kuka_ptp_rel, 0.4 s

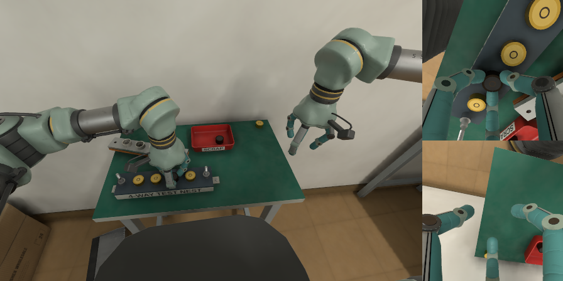R joints 114 60 -107 118 -112 106 132, 419 -307 126, 0 0 -100, 35 94 0, 59, tips 0 -37 147, 33 19 147, -32 18 146. L joints 82 23 -82 115 -136 121 108, 414 57 44, 0 0 -100, 52 85 0, 24, tips 0 20 146, 18 -10 146, -17 -10 146. Torso joints 246. Base. Camera 105 -13 503, 69 -10 -72, -14 -99 0

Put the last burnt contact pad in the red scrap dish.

L: PTP_REL {A1 2.84, A2 -1.38, A3 1.34, A4 -2.60, A5 2.01, A6 1.97, A7 -0.29}
L: GRIP(8.9)
L: SET_index({index_x 1.1, index_y -0.3, index_z 0.1})
